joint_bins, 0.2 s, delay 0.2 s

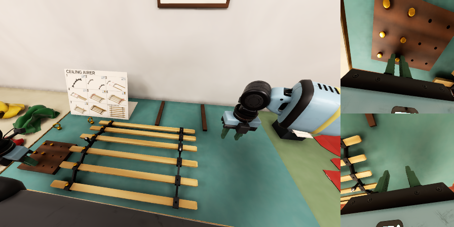R joints 115 43 -97 105 91 -85 61, 486 -201 158, 0 0 -100, 1 -100 0, 44. L joints 101 98 -105 86 94 -64 -11, 301 673 35, 1 -1 -100, 3 -100 1, 13. Torso joints 445. Base. Head 8 44. Camera 173 11 562, 71 10 -69, 14 -99 0

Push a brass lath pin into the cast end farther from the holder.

128 128 128 128 128 128 128 103 129 131 133 131 126 122 129 0 128 128 128 128 128 128
